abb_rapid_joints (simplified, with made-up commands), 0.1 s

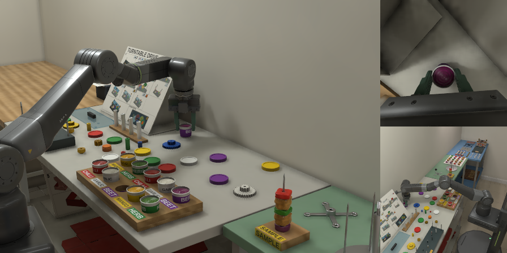R joints -31 73 20 4 80 -27, 761 355 38, 8 12 -99, 84 -55 0, 47. Torso joints 433. Base. Camera -24 -1276 629, 42 85 -31, 89 -45 -2
MoveAbsJ [-30.5,72.5,19.9,3.7,80.1,-26.7], v10, fine, tool0;
g_MoveTo 46.8;
Set_torso [433.4];
Set_base [0.0,0.0,0.0];

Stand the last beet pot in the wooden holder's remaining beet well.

MoveAbsJ [-30.5,71.1,19.1,3.7,82.2,-26.6], v100, fine, tool0;
g_MoveTo 44.2;
